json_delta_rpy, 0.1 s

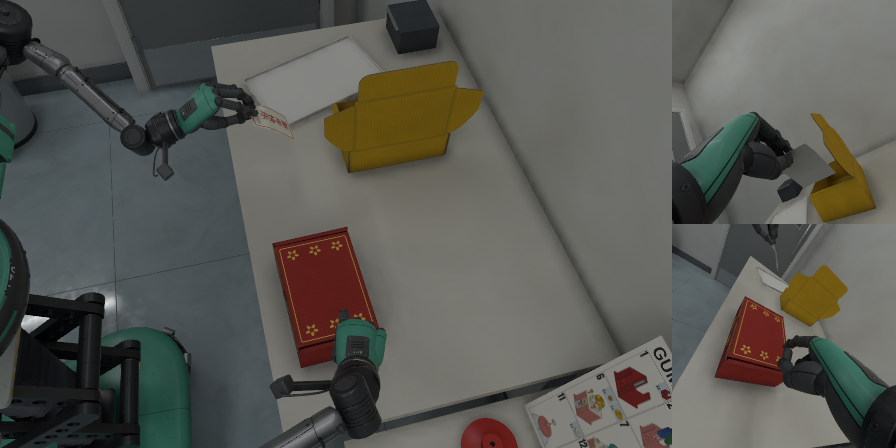R 636 -159 918, 4 17 -98, 26 95 17, 0, tips 32 78 95, 28 110 121, 5 40 64, -9 38 59, -22 37 55. L 527 331 1004, 88 18 -45, -44 -9 -89, 0, tips 15 -41 124, 21 -51 126, 4 -52 125, -13 -48 120, -27 -49 109. Base. Camera 556 -491 1842, 9 53 -84, 98 -18 0

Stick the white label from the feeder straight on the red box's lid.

{"left": {"position": {"x": 1.3, "y": -22.8, "z": -1.3}, "rotation": {"roll": 0.0, "pitch": 0.0, "yaw": -0.5}}}
